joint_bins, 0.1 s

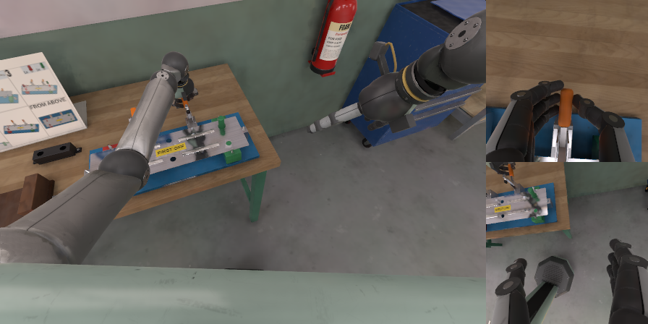R joints 121 65 -94 138 -77 9 -121, 452 -208 365, 37 23 -90, 34 -93 -10, 126, tips 0 -75 145, 23 74 147, 0 74 147, -23 74 147. L joints 48 7 -14 53 -9 -76 129, 802 259 114, 41 17 -90, 38 -92 0, 15, tips 0 16 143, 23 -14 145, 0 -17 146, -23 -17 146. Torso joints 811. Base. Camera 125 1 704, 54 2 -84, 3 -100 0

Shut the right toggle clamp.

128 128 128 128 128 128 128 255 128 128 128 128 128 128 128 128 128 128 128 128 125 129 127 135 129 127 129 1 128 128 128 128 129 128 128 129 127 128 128 128 128 128 128 128
